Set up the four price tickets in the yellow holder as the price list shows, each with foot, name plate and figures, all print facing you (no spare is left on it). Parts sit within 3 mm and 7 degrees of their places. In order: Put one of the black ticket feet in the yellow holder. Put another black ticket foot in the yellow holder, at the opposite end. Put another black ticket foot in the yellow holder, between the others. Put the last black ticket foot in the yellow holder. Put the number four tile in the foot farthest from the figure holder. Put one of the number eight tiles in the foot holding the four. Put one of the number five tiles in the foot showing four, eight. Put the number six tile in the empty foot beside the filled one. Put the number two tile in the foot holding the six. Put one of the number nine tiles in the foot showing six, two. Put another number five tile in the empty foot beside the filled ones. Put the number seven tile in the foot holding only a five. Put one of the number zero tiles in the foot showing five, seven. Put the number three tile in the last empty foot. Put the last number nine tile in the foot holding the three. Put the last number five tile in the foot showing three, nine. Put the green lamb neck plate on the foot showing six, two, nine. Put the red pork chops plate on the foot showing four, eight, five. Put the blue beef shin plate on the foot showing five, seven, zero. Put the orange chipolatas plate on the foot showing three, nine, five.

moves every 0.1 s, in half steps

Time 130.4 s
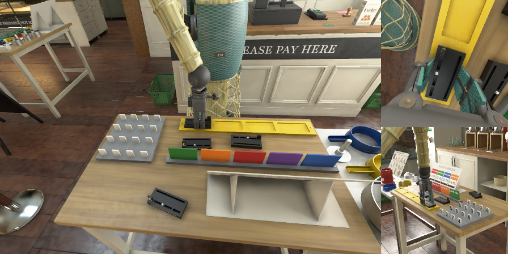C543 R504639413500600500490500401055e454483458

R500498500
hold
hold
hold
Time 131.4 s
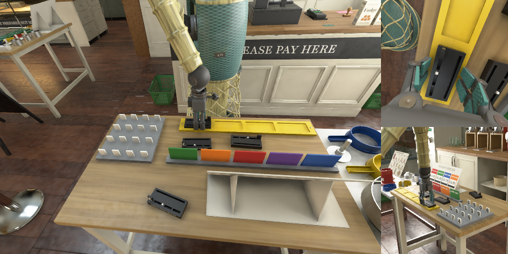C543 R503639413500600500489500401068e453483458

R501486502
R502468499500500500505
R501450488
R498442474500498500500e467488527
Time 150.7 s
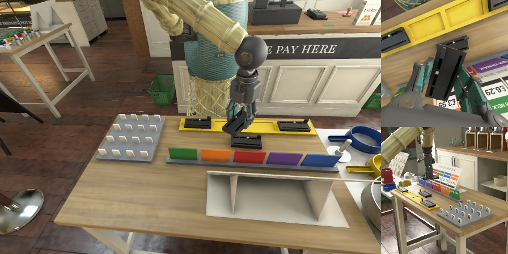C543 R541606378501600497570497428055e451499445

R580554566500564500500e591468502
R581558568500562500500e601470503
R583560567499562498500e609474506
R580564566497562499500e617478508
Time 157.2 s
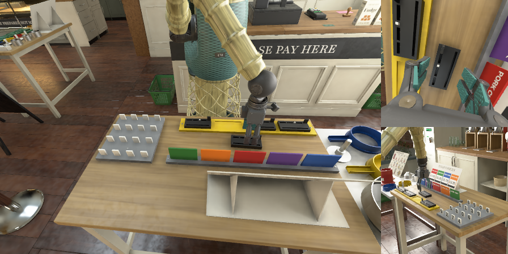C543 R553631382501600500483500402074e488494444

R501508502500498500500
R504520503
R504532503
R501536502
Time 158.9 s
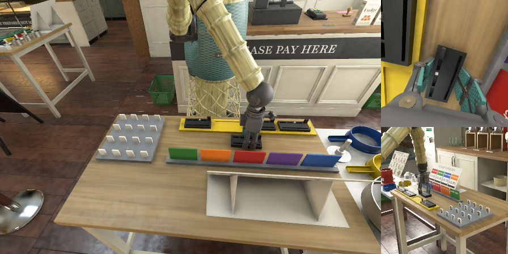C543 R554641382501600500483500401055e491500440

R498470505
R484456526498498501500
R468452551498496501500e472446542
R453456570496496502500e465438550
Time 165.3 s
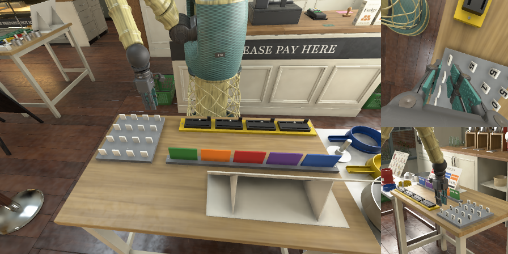C543 R444621427502600499489500401023e411475502

R374492523e436520572
R374492523e443520568
R376494522e472506553
R387498521502500504500e514482522
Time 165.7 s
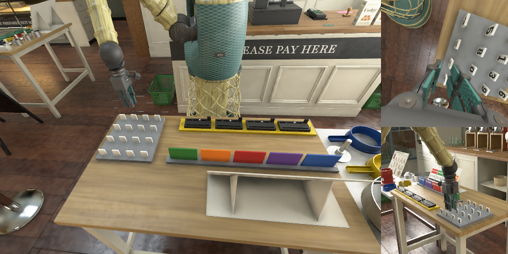C543 R417620432502600499489500401023e398479517

R398500517e534472500
R419502513e524482494
R438506510e512492493
R461512507e511496487
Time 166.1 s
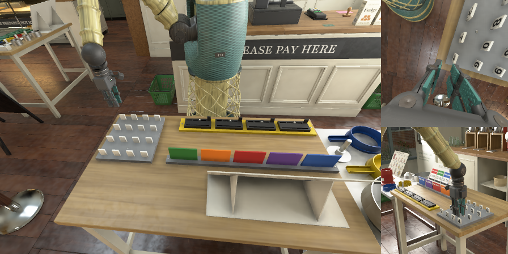C543 R399621435501600500489500401023e401476518

R485514501e516494478
R500508500e520490478
R500502500e520488483
hold
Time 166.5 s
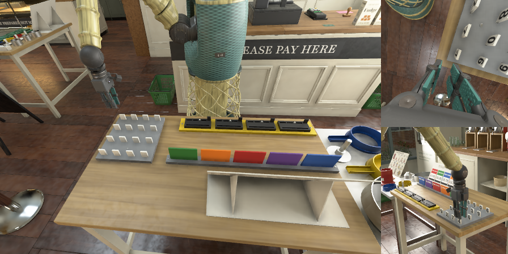C543 R397623435501600500489500401023e404475514

R500500500
hold
hold
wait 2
R503498501
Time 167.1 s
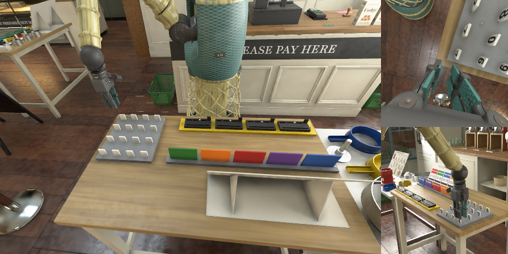C543 R397624435501600500489500401023e405475513

hold
hold
hold
R507500492
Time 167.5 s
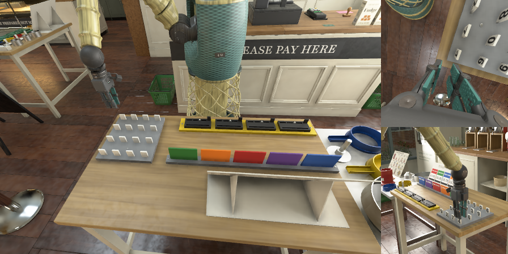C543 R397623435501600500489500401023e405475513

R516504483
R527514470
R532524465
R523536475e504516452
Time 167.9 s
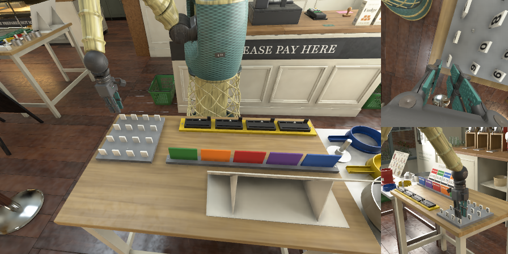C543 R402627429500600501489501401023e407476506

R511542487e496520462
R505538497e494518471
R502530499e496512480
R501518502e497508486
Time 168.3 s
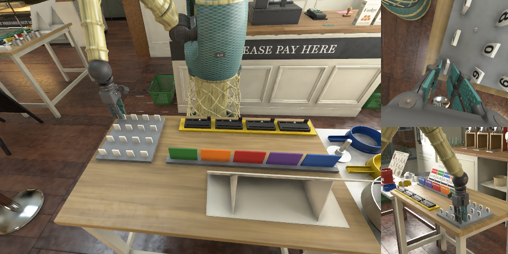C543 R403635428501600500489501401023e407480498

R501510502e498504492
Re498502496
R500502500
hold
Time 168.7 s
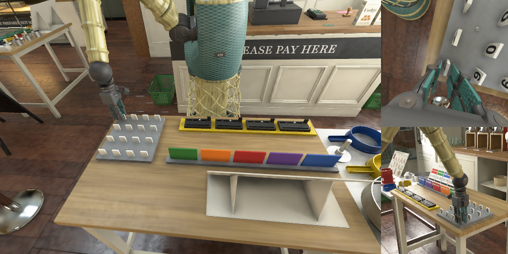C543 R403636428501600500489500401023e406480497

R502498499500500500477
hold
hold
R501500502
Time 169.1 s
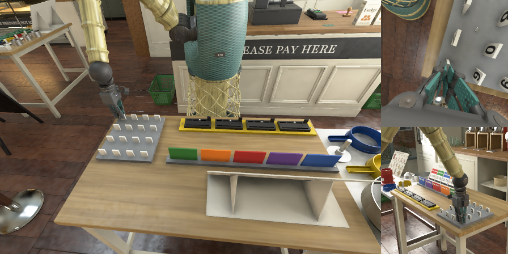C543 R403636428501600500489500401005e406480497

hold
hold
hold
Re511496494
Re528490481
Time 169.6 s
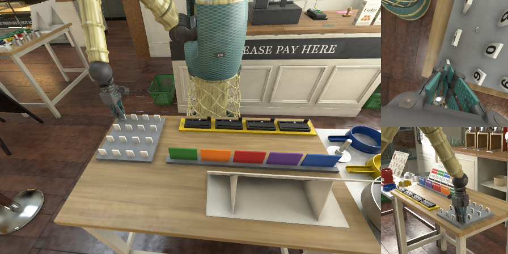C543 R403636428501600500489500401005e407480497

Re540484472
Re543484471
Re541486471
R500496500e534488480
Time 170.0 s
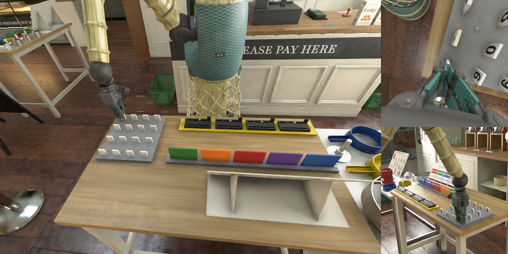C543 R403636428501600500489500401005e416477491

R500486500
R500470500
R500450500
R504438500
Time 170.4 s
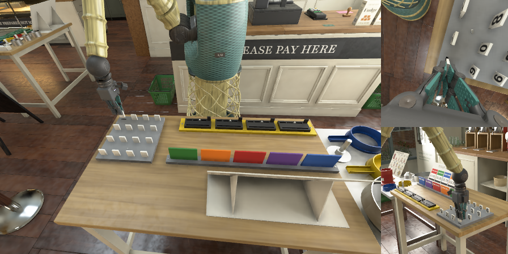C543 R403628428501600500489500401005e419473494

R515440499
R537452497501500502500
R570470491499500503500
R602482487
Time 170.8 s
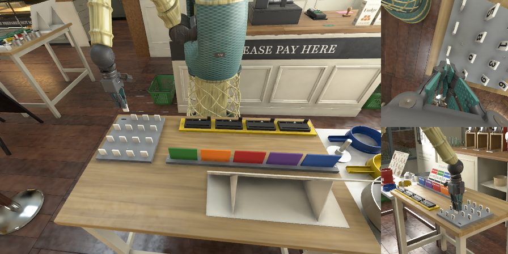C543 R414620427499600500489500401005e428466498

R621488486498500501500
R629490487
R630492486497500499500e578482481
R630494486497500499500e578484484
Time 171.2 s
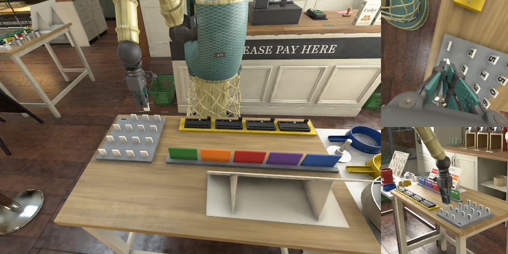C543 R441617424498600498489498401005e448461493

R630496486497500499500e579488483
R631496483497500499500e582490484
R632496485497500499500e585494485
R632496485497498499500e584496488
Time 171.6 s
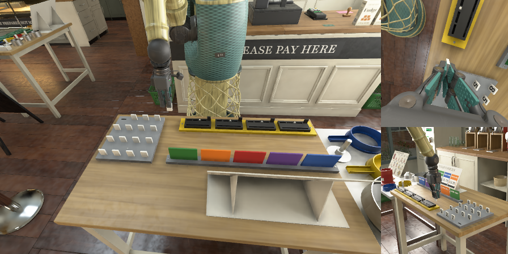C543 R470617421497600497489496401005e468459489

R629498484497498499500e585500489
R629498484497500499500e576502490
R631498483497500499500e571504492
R631498483497500499500e576508494
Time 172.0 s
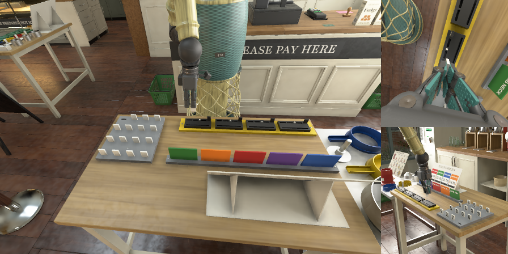C543 R497616418495600495490495401005e487459487

R632500485e581510496
R631500483497500499500e582512497
R631500483e583516499
R631500483497500499500e581518500
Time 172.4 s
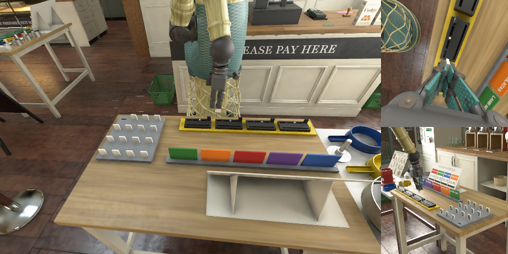C543 R525616415494600494490493401005e507462487

R631500483e567520494
R632502485497498499500e536520479
R632504485497498499500e511524465
R629504484497500499500e503530453
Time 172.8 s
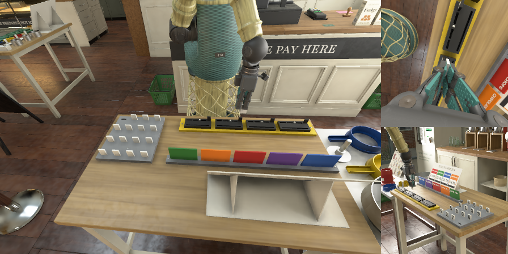C543 R553617412493599492490492401005e518467483

R631502483e500534444
R633502482497500499500e501542436
R631506483e502550431
R629508484497500499500e507560427
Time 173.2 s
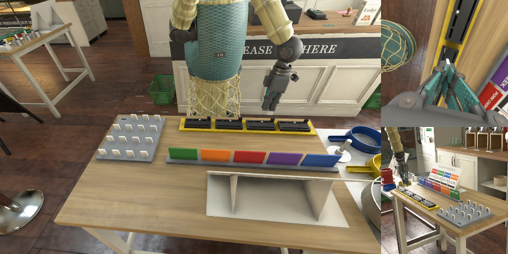C543 R582618408492599491490490401005e519476470

R629508484497500499500e518564432
R624510487497500499500e531566443
R612512489497498499500e535566450
R587518490497498499500e530560457
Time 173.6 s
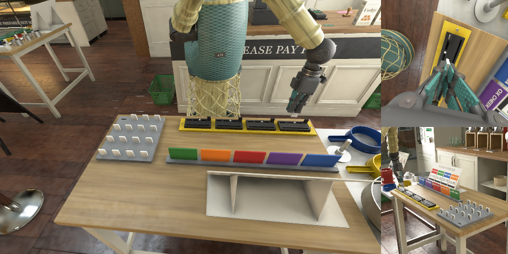C543 R607620406492599490490489401005e525490457

R553532493497500499500e523550466
R523540497e513538473
R509532500e504524482
R502518499
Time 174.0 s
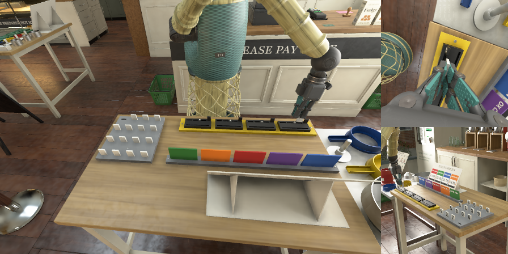C543 R612627405492599489490488401005e529499451

R498510501
hold
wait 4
R498500501
hold
